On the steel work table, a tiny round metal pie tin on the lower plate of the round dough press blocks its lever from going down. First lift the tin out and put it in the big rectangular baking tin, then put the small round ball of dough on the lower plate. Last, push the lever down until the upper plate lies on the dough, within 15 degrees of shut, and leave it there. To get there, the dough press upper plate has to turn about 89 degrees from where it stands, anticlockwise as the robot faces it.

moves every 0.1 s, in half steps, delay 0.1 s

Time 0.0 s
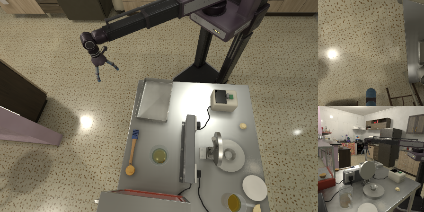C563 R399700423500600500563500422142t500418647i571541647m429541647e421638434

hold
R508500495498502503500t500506500i495497500m505497500
R520500491495504509500t500512500i490494500m510494500
R541498483488508519500t500511500i490494500m510494500
R560494476483512527500t500509499i491495499m509495499
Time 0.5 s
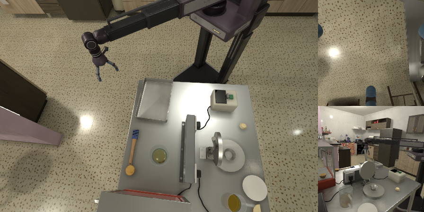C563 R400700422497600498561501421130t500427647i563536647m437536647e423638434

R582488466476516535500t500506500i491495500m509495500
R599478458470518540500t500505500i490495500m510495500
R611470454466520540500t500506500i490494500m510495500
R615462451460522539500t500507500i496498500m504498500
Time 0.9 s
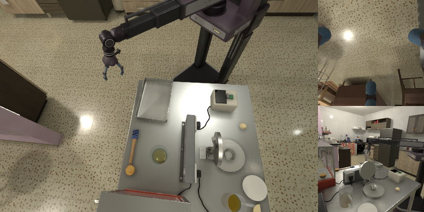C563 R417696414473595483552500415104t500437647i550529647m450529647e455638438

R615456451458522533500t500508500i497498500m503498500
R614452448457522528500t500501500
R614450448456520522500t500503500i489493499m511493499
R614452448454520517500t500499500i499499500m501499500
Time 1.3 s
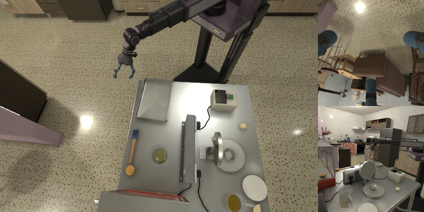C563 R434689406455583468542489410096t500442647i547527647m453528647e478638440

R615454451456518510500t500502500i499499500m501499500
R616458450456518503500t500503500i504503500m496502500
R615464447457518497500
R616470445459518491500m498501500
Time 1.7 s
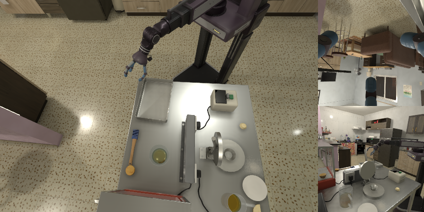C563 R456680396445569452532464412091t500445647i546527647m454526647e508638442

R616478445463518484500
R619486444466518479500
R619492444466520474500
R620494443469520471500
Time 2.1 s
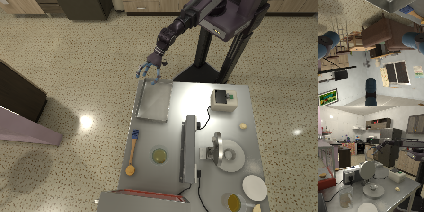C563 R477677386447564444516443419092t500445647i546527646m454527647e525638440

R618496442470520469500
R618498442471520468500
R618500442472522466500
R618500442472522466500
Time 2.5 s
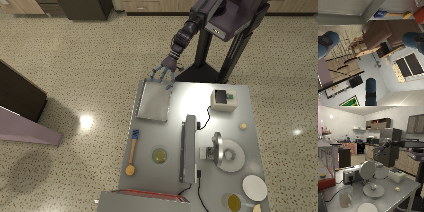C563 R498677376451563440494429430092t500445647i546527646m454527647e540638435

R618500439474522465500
R616500438474522465500
R614500437474522465500
R614498437474522465500
